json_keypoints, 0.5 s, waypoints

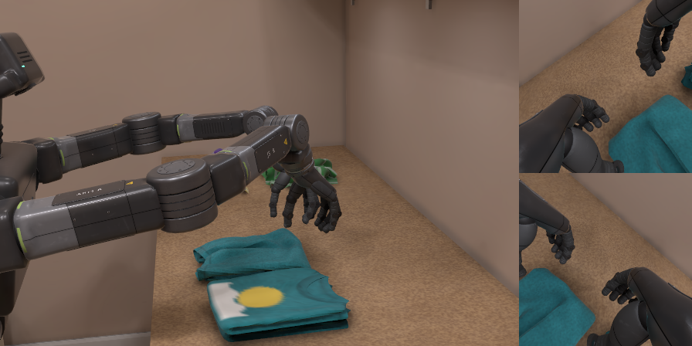R 649 31 115, -24 15 -96, 95 22 -20, 59, tips 15 10 124, 21 84 125, 4 84 125, -13 85 122, -28 86 110. L 653 168 84, -26 -15 -95, -95 22 22, 59, tips 15 -10 125, 21 -84 126, 4 -84 126, -13 -84 122, -28 -87 110. Base. Camera 319 -1195 576, 19 95 -27, 98 -20 -4
{"right": {"points": [677.7, 13.6, 229.9, 611.7, 22.5, 122.5, 687.2, 40.2, 106.8], "thumb": [14.8, 9.7, 124.2], "index": [21.1, 83.7, 125.2], "middle": [3.7, 83.8, 125.1], "ring": [-12.7, 85.0, 121.7], "little": [-27.9, 86.4, 109.6]}, "left": {"points": [684.3, 186.6, 198.5, 615.7, 177.1, 92.9, 690.6, 159.4, 75.3], "thumb": [14.8, -9.9, 124.6], "index": [21.4, -83.8, 125.6], "middle": [3.7, -83.9, 125.7], "ring": [-12.7, -84.3, 121.5], "little": [-27.9, -87.0, 109.6]}, "base": [0.0, 0.0, 0.000]}

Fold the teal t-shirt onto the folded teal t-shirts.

{"right": {"points": [684.4, 24.8, 182.1, 613.7, 34.5, 77.9, 688.7, 51.1, 58.6], "thumb": [14.8, 10.1, 124.2], "index": [21.0, 83.3, 125.2], "middle": [3.7, 83.4, 125.2], "ring": [-12.6, 84.7, 121.7], "little": [-27.7, 86.0, 109.6]}, "left": {"points": [685.1, 180.6, 182.3, 614.4, 170.4, 78.0, 689.4, 153.3, 59.0], "thumb": [14.8, -10.1, 124.6], "index": [21.4, -83.6, 125.7], "middle": [3.7, -83.7, 125.8], "ring": [-12.7, -84.5, 121.5], "little": [-27.8, -86.5, 109.7]}, "base": [0.0, -0.1, 0.000]}
